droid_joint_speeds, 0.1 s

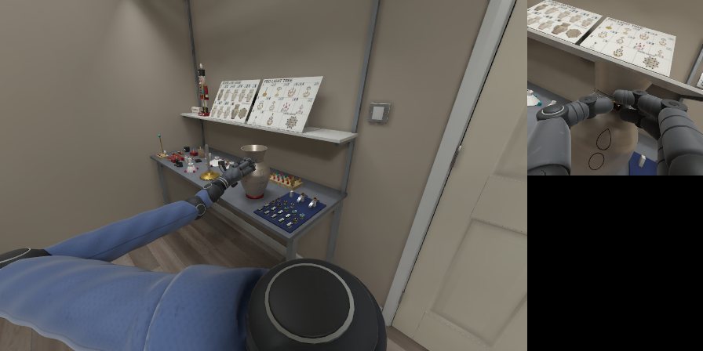R joints 81 -6 100 113 -21 -2 -5, 450 -968 965, -21 -95 23, -91 27 31, 3, tips 0 -14 159, 15 6 159, -15 17 161. Torso joints 432. Base. Head -72 22. Camera 84 -94 1285, 28 -88 -38, -95 -31 0

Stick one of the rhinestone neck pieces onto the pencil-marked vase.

[-0.01, 0.04, -0.01, -0.04, 0.01, 0.00, 0.00, 1.00, 0.000, 0.000, 0.000, 0.000, 0.000, 0.000, 0.000, 0.000, 0.000, 0.000, 0.000, 0.000, 0.00, 0.00, 0.00]
